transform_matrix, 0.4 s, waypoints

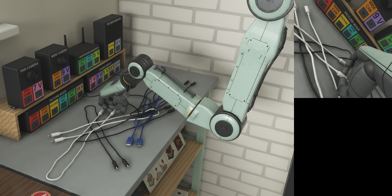R 592 -37 9, 0 -21 -98, 100 0 0, 0, tips 22 42 128, 25 68 130, 8 52 82, -14 49 74. Base. Camera -47 1004 707, 39 -80 -46, -90 -45 2
matrix: -0.001 1.000 0.003 0.592 0.979 0.002 -0.206 -0.037 -0.206 0.003 -0.979 0.009; gripper: 0.000; thumb: 0.022 0.042 0.128; index: 0.025 0.068 0.130; middle: 0.008 0.052 0.082; ring: -0.014 0.049 0.074
base: 0.000 0.000 0.000

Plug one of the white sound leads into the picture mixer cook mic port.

matrix: -0.249 0.967 0.055 0.598 0.946 0.255 -0.199 -0.042 -0.206 0.002 -0.979 0.019; thumb: 0.022 0.043 0.128; index: 0.025 0.067 0.130; middle: 0.008 0.053 0.080; ring: -0.014 0.050 0.072
